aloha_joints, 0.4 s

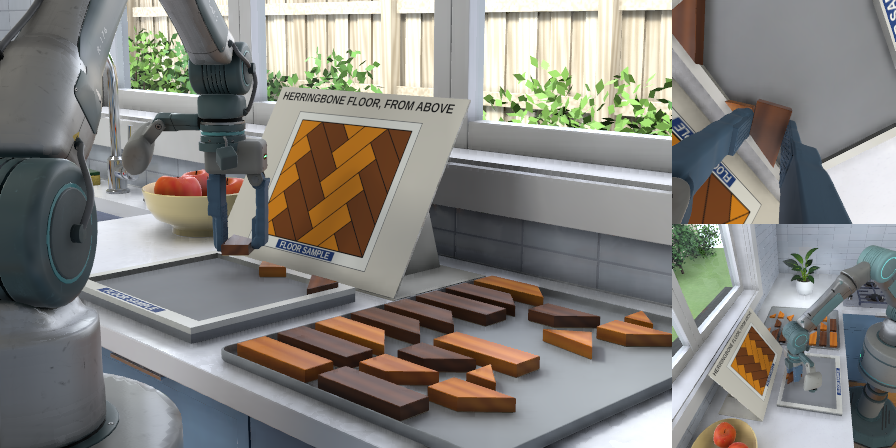R joints -50 39 86 0 56 -4, 424 477 63, -1 -1 -100, -81 58 0, 38. Torso joints 196. Base. Camera -115 -853 379, 47 86 -20, 88 -48 -1
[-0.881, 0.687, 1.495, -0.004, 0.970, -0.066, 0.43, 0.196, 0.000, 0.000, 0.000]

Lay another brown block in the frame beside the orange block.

[-0.917, 0.728, 1.449, 0.008, 0.970, -0.098, 0.39, 0.196, 0.000, 0.000, 0.000]
